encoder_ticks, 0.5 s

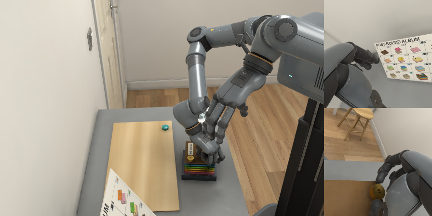R joints 27 70 -54 118 97 -54 -66, 401 -180 940, 0 0 -100, -21 98 0, 16, tips 17 24 107, 26 69 109, 6 44 75, -13 40 66. L joints 98 57 -64 86 -102 85 -129, 603 59 1367, 0 0 -100, -100 0 0, 96, tips 17 13 122, 29 -106 123, 6 -107 125, -18 -107 121. Torso joints 818. Base. Camera 1103 477 1858, -49 -66 -58, -79 61 -3
2354,2848,1434,3385,3155,1429,1296,16,17,24,107,26,69,109,6,44,75,-13,40,66,3168,2697,1316,3028,882,3012,578,96,17,13,122,29,-106,123,6,-107,125,-18,-107,121,818,0,0,2048

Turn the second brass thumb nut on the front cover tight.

2430,2767,1409,3302,3204,1234,1072,16,17,24,107,26,68,109,6,44,75,-13,40,67,3168,2696,1316,3027,882,3013,578,96,17,13,122,29,-106,123,6,-107,125,-18,-107,121,818,0,0,2048
